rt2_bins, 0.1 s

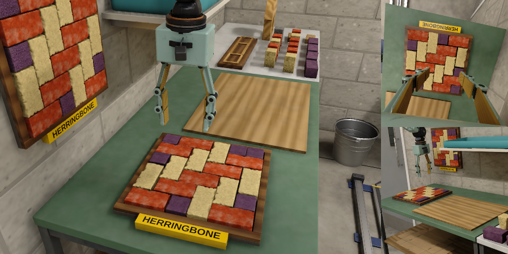R 869 146 194, 1 0 -100, 100 5 1, 100. Base. Camera 621 846 622, 27 -81 -52, -95 -32 1

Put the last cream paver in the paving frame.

0 128 128 129 128 128 128 109 128 128 128
